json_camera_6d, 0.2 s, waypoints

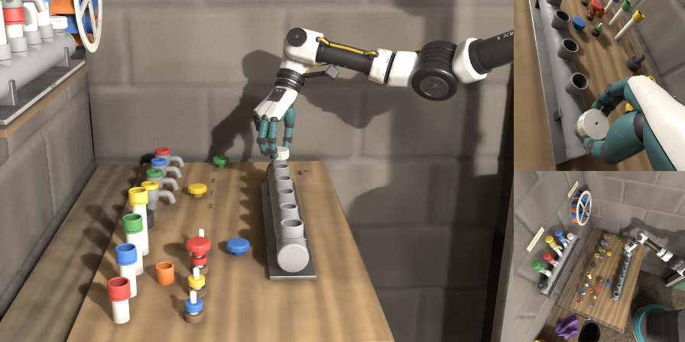R 49 -49 1460, 2 95 32, -62 26 -74, 37, tips 15 20 124, 24 72 125, 6 72 125, -10 42 56, -22 42 51. Base. Camera 552, 0 -94 -33
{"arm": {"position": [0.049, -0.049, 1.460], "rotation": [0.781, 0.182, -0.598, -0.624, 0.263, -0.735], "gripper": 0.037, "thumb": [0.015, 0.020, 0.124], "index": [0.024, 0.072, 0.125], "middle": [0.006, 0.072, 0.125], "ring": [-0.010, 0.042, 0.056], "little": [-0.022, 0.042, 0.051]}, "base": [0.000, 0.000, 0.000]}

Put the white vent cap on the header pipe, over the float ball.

{"arm": {"position": [0.049, -0.048, 1.460], "rotation": [0.781, 0.183, -0.597, -0.625, 0.263, -0.735], "gripper": 0.022, "thumb": [0.016, 0.036, 0.121], "index": [0.023, 0.064, 0.124], "middle": [0.006, 0.063, 0.123], "ring": [-0.011, 0.042, 0.056], "little": [-0.021, 0.041, 0.052]}, "base": [0.000, 0.000, 0.000]}
